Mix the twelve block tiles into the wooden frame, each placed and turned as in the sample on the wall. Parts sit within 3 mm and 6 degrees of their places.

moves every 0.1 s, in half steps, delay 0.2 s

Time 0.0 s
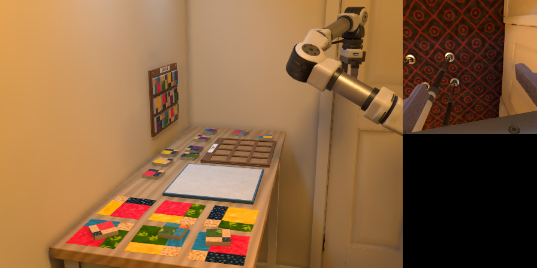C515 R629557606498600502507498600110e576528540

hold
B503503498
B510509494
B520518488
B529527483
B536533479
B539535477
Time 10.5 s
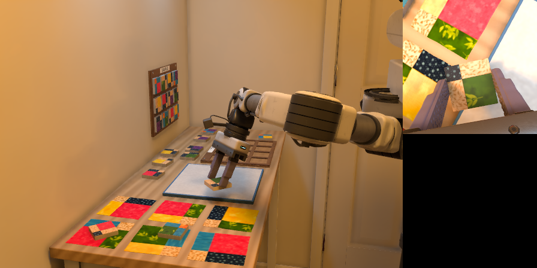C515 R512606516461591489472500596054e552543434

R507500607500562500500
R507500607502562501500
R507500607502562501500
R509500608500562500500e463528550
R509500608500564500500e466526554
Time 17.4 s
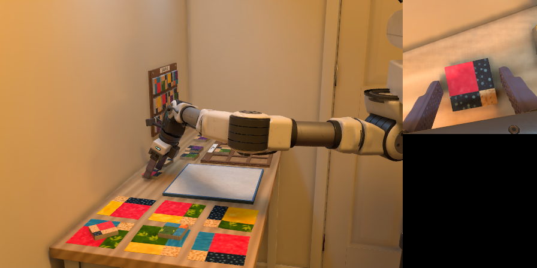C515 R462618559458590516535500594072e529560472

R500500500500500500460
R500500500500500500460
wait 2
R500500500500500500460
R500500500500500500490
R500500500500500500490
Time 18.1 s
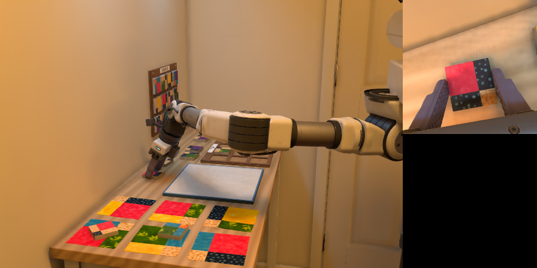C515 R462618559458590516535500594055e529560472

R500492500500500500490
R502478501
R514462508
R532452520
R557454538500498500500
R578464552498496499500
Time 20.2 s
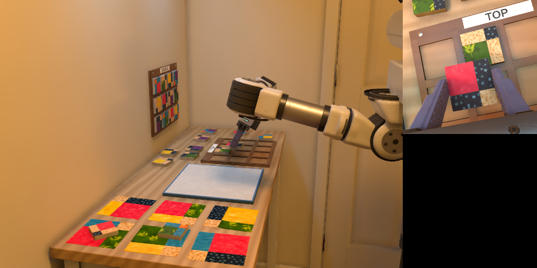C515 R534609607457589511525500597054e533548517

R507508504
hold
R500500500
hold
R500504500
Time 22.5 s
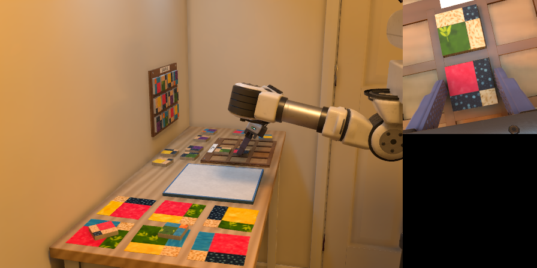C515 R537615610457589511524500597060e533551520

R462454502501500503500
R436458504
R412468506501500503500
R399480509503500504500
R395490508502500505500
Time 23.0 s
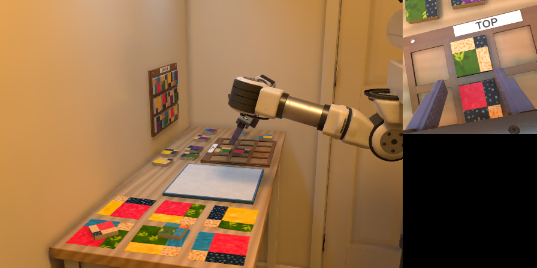C515 R524606610455589511524500597060e533547516

R395496508502500505500
R395498508502500505500
R395500508502500505500
R395500508502498505500
R398502508
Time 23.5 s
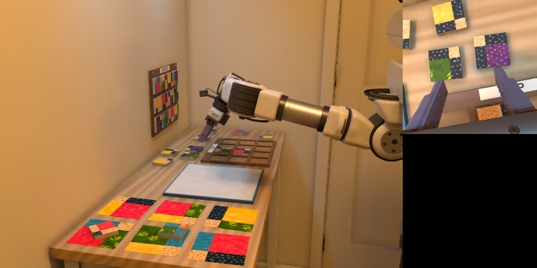C515 R496605612452587512524500597060e532550516

R404504509502500505500
R418506507
R438508505
R461506504501500503500
hold
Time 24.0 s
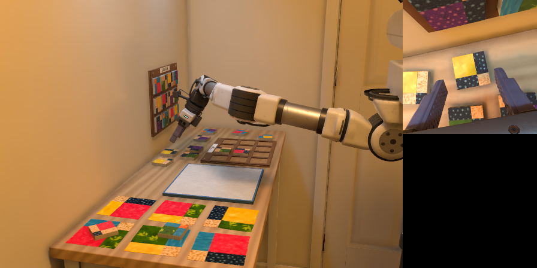C515 R473606613450585512523500597060e533554522

hold
hold
R500500500
R497510501500500500512
R495528504
R494542506
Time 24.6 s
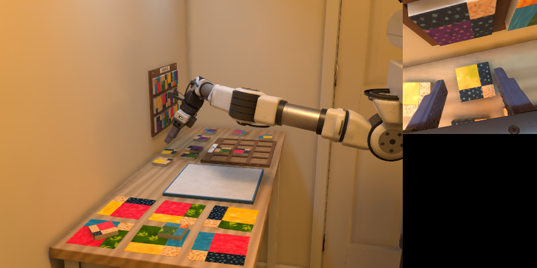C515 R471606614449585512524500597060e534555523

R495546504
R497540501
R500532500
R500518500
hold
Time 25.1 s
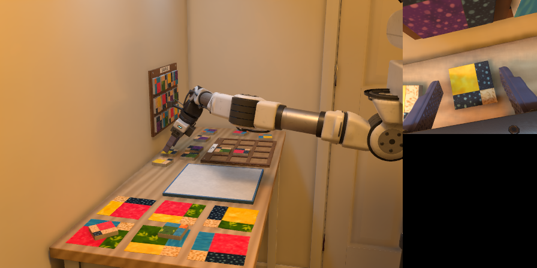C515 R470617615449585512523500597072e533561524

R500502500
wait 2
R500500500500500500460
R500500500500500500460
R500500500500500500460
hold
R500500500500500500460
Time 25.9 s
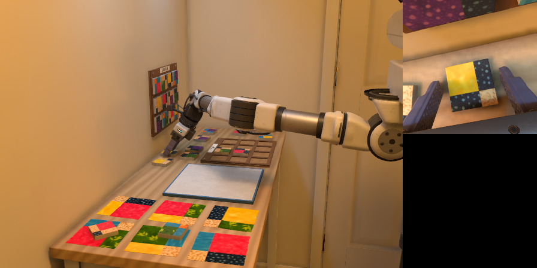C515 R470618615449585512524500597070e533561524

R500500500500500500460
R500500500500500500490
R500500500500500500490
R500492500500500500490
R502476501
R514460503
R537452511
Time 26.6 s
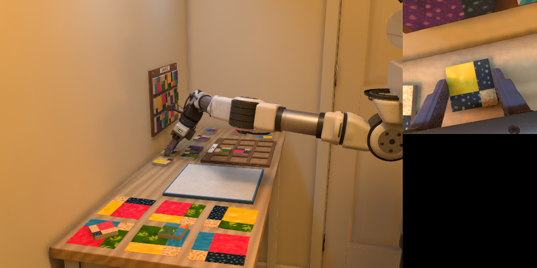C515 R470617615449585512523500597054e533560524

R567454519
R596464528
R612478532
R619492536
R621502537501502498500
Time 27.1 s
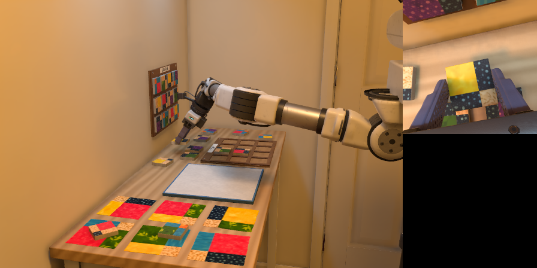C515 R489606621448585512524500597054e535553525

R619508536
R606514531
R588518526
R565522520
R540522511
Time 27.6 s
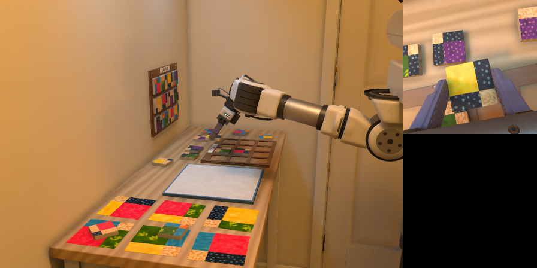C515 R516608629449585513524500597054e539551533

R520518504
hold
hold
hold
R500506500
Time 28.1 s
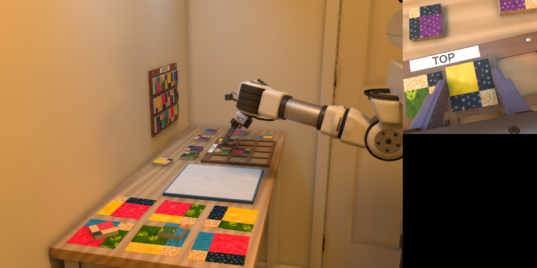C515 R524612631449585513524500597054e540553535

R500512500
R500518500
R500520500
R500518500
R500510500
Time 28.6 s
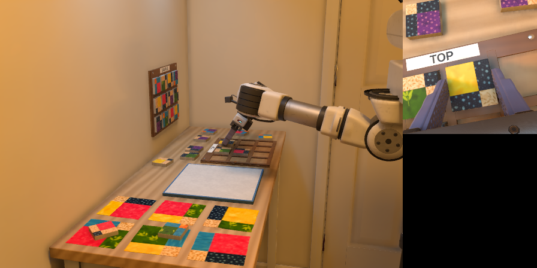C515 R524615631449585513524500597054e540554535

R500504500
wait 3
R500500500500500500510
R500500500500500500506
hold
hold
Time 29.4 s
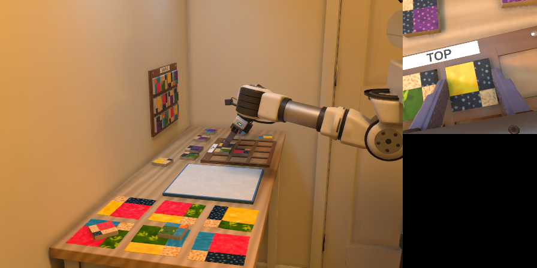C515 R524617631449585513524500597054e540555536

R500492500
R500476500
R488460498
R469448494499502497500
R441454488498504495500
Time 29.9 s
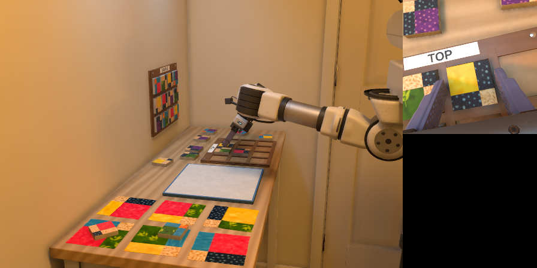C515 R523612631449585513524500597060e540553535

R409468482497508494500
R394484481498510492500
R399498481498510492500
R419506485498508495500
R441512488497504496500
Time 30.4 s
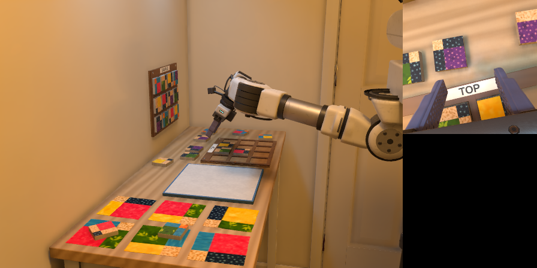C515 R504605627455588515530500595060e537552529

R463510493499502497500
hold
hold
hold
R500500500
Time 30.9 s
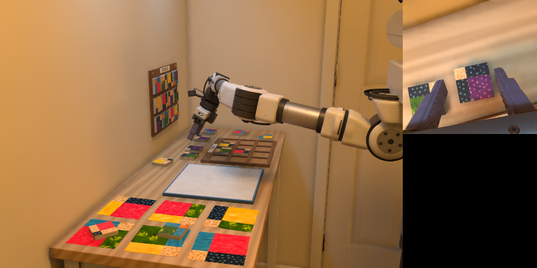C515 R492607625458590515533500594060e536554528

R500504500500500500512
R500518500
R502536501
R500546500
R501544498
